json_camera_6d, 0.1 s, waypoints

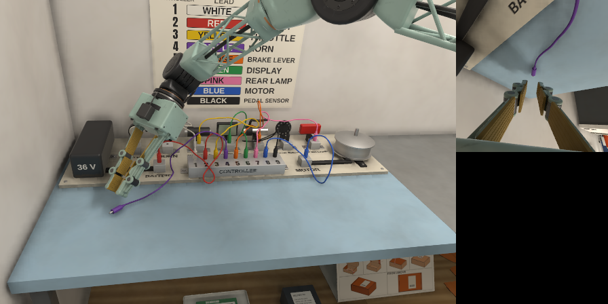R -272 82 826, -44 87 -20, 83 31 -46, 27. Base. Camera 1414, 6 -87 -49
{"arm": {"position": [-0.272, 0.082, 0.826], "rotation": [0.341, 0.375, 0.862, 0.828, 0.314, -0.464], "gripper": 0.027}, "base": [0.000, 0.000, 0.000]}

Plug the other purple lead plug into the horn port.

{"arm": {"position": [-0.272, 0.084, 0.827], "rotation": [0.338, 0.388, 0.857, 0.824, 0.318, -0.469], "gripper": 0.027}, "base": [0.000, 0.000, 0.000]}
